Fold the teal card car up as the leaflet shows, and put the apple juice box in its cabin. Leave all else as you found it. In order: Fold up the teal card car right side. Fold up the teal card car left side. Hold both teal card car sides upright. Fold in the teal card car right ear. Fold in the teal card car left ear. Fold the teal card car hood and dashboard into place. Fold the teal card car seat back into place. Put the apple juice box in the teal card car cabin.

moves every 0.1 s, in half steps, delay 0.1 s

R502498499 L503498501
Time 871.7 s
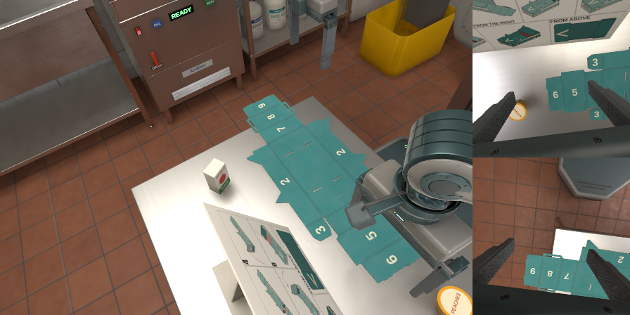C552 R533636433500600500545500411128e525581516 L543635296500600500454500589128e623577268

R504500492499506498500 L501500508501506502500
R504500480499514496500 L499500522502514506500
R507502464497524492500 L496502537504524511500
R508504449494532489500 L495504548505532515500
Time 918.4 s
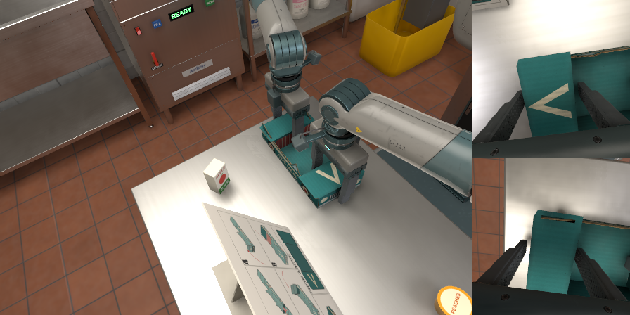C552 R514669395500600500544500410086e514601480 L535669351500600500456500590093e594590291

hold
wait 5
R504498499 L504500499
hold
hold
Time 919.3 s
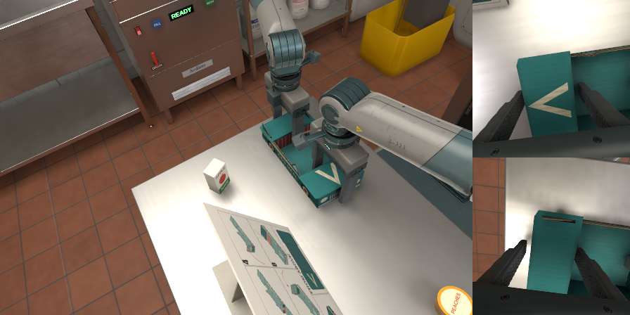C552 R514669395500600500544500410086e514601480 L535670351500600500456500590093e594590291

R504470499 L504472499
R504440499e498488494 L506440498e501464497
R503400497e495446491 L509402497e505440496
R501378496 L515382493
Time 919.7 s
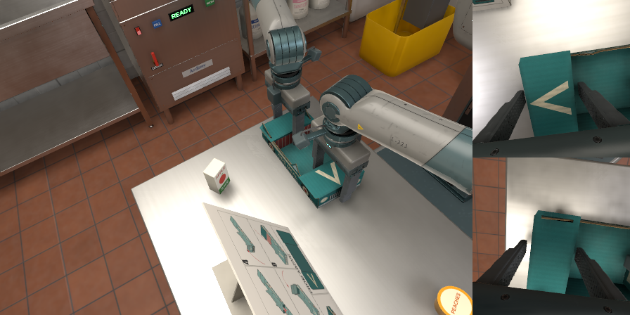C552 R514662395500600500544500410086e514598480 L535662351500600500456500590093e594585290

R488368489 L530378475
R472372478500496500497 L544384456
R448390463496484506500 L561396437
R427412446491470511500 L571406428
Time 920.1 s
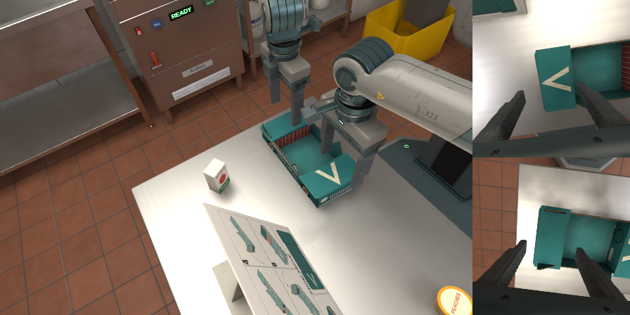C552 R509640391500600499546499411083e513585476 L541642345499600500456499590093e601574284

R413440434488460515500 L577414422e580454442
R402464427488458515495 L577420422e586458442
R396482423487456517500 L572432430499498498500
R392496422487456517500 L559448442
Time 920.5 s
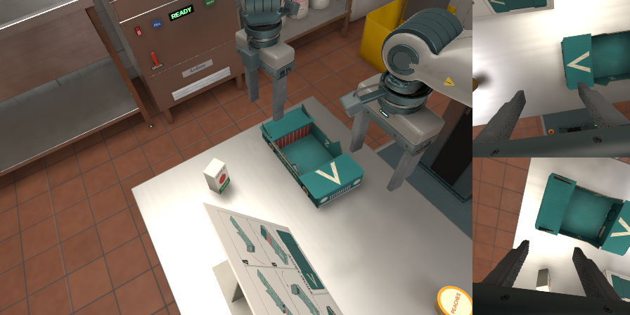C552 R496632381494600492563498423078e513581468 L552630334499600500456499590093e616567274

R392510422485456518500 L539468464
R395522425485458518500 L520484483
R409530435486466515500
R427534451489474512500
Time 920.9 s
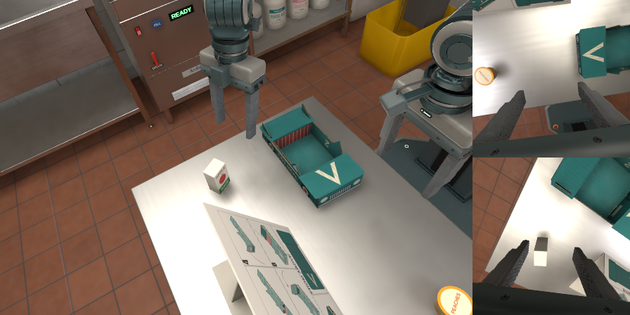C552 R478634368489598482581498441078e513584458 L559625327499600500455499590093e622565271

R456526470494486508500
R480514485
hold
hold
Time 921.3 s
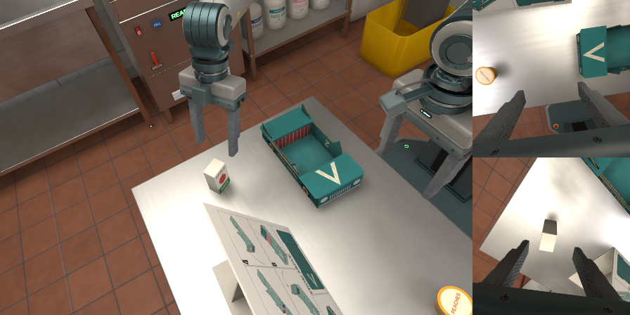C552 R470638362487597478586500449078e514585454 L559624327500600500455500590093e622565271

hold
hold
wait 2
R501498504
hold
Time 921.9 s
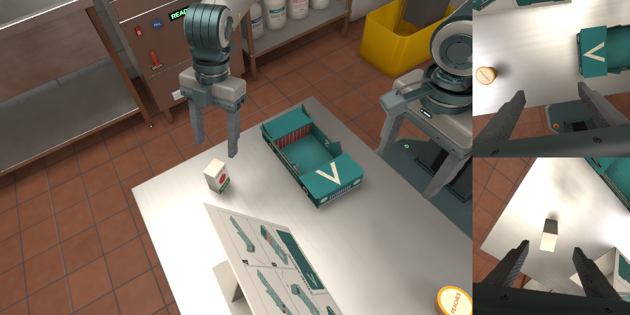C552 R470638363487597478586500449078e514586454 L559625327500600500455500590093e622565271

hold
hold
R497522497500504500500
R491550491500506500500
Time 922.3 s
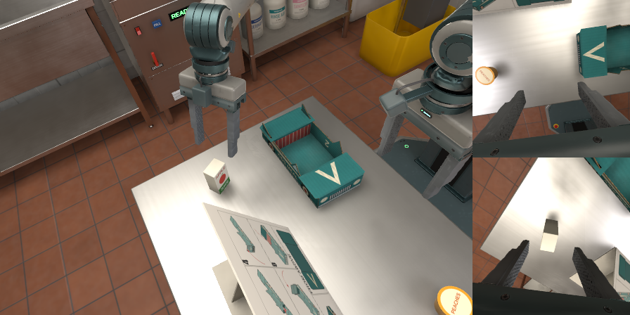C552 R470640362487597478585500448078e514586455 L559624327500600500455500590093e622565271

R484586484500508500500
R480604479500508500500
R483602480
R488586483
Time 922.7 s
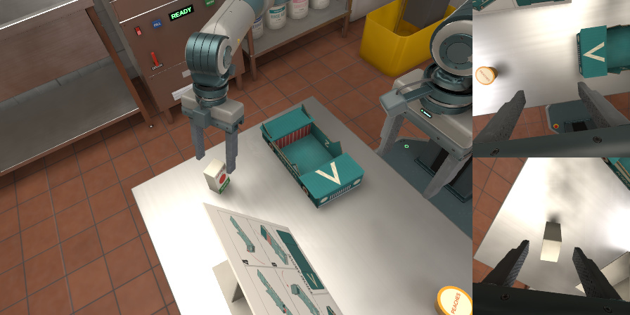C552 R467655359487597479583500444078e515594450 L558625327500600500455500590093e622565271

R492562488499500503500
R495544491
R497524497
hold
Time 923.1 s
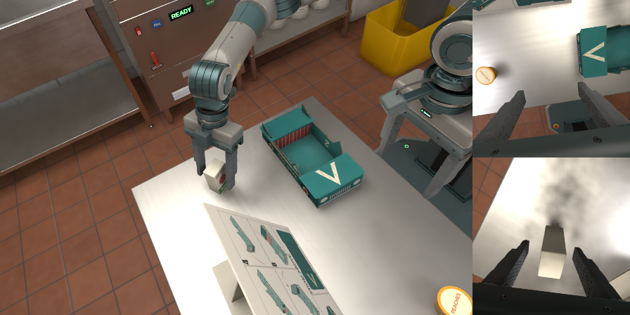C552 R465665357486597479583500444078e516599447 L559625327500600500455500590093e622565271

hold
hold
R503498501500500500460
R503498501500500500460
R503498501500500500460
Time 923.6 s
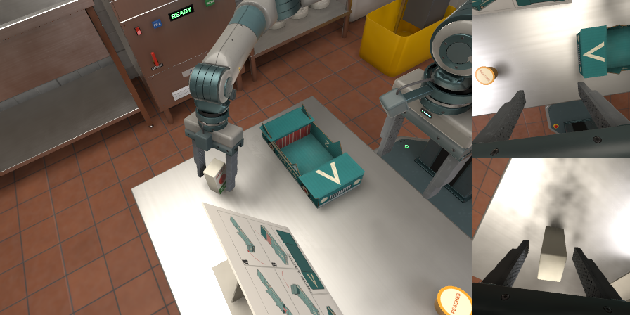C552 R465665357486597479583500444045e516599447 L559625327500600500455500590093e622565271

R503498501500500500485
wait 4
R503496501
R503488501
R503476501
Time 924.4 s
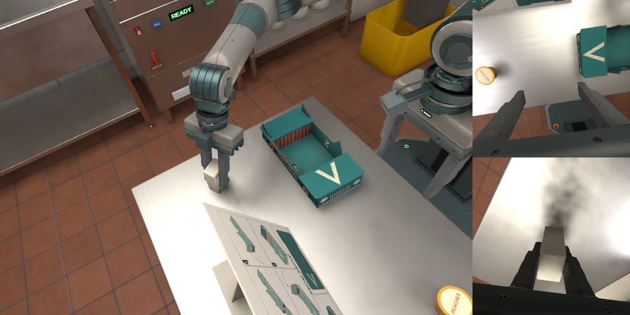C552 R465665357486597479583500444034e516599447 L559625327500600500455500590093e622565271

R502454499
R503442501
R503450501
hold
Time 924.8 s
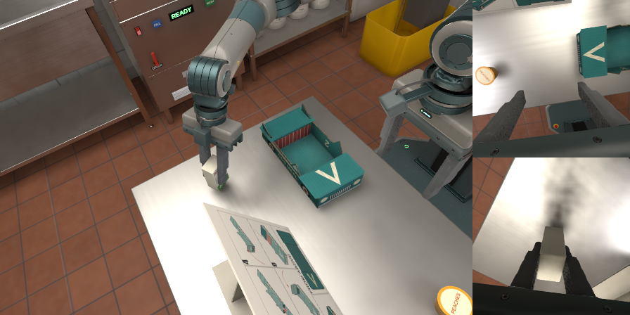C552 R465658357486597479583500445034e515595447 L559625327500600500455500590093e622565271

R501490502
R501496502
hold
hold
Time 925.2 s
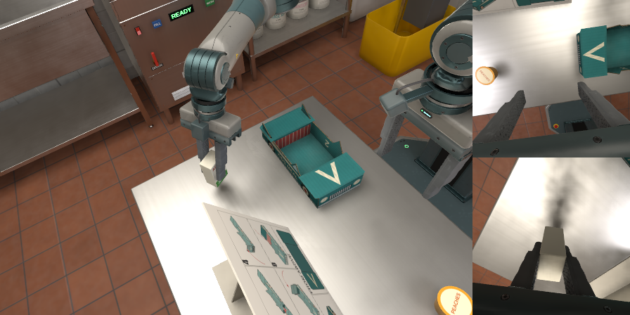C552 R465656357486597479583500445034e515594447 L558625327500600500455500590093e622565271

hold
R503472503
R505444503
R512410504
R526396508
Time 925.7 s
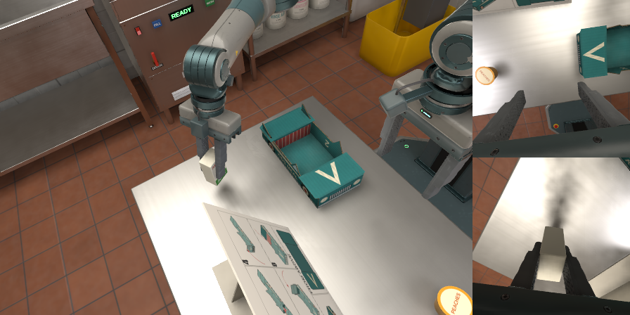C552 R465651357486597479583500445034e515591448 L558625327500600500455500590093e622565271

R556406515
R583426521
R606454526
R617474529
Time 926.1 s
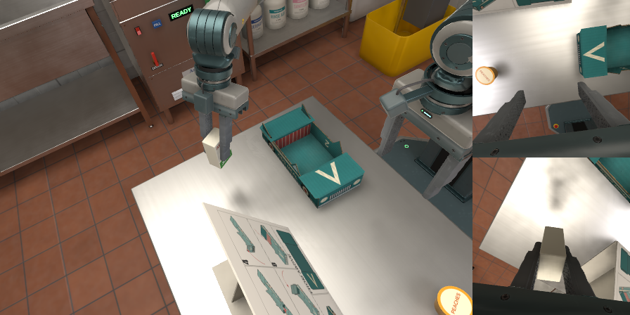C552 R477636360485596479583501444034e514584455 L559625327500600500455500590093e622565271

R624488530
R626496530
R626502530
R626508530
